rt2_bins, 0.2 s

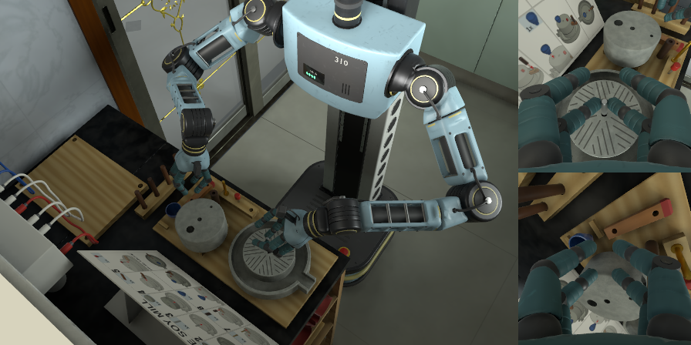R 491 -190 905, 29 -9 -95, -80 52 -29, 16, tips 19 -16 131, 19 16 131, -19 16 131, -19 -16 131. L 514 81 950, 40 -71 -57, -87 -49 0, 30, tips 19 23 131, 19 -23 131, -19 -10 128, -19 10 128. Base. Camera 891 457 1996, -41 -39 -83, -61 79 -8

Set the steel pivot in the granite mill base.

0 128 128 128 128 128 128 219 128 128 128 128 128 128 128 128 128 128 128 128 128 129 125 128 128 128 188 128 128 128 128 128 128 128 128 128 128 128 128 128 128 128
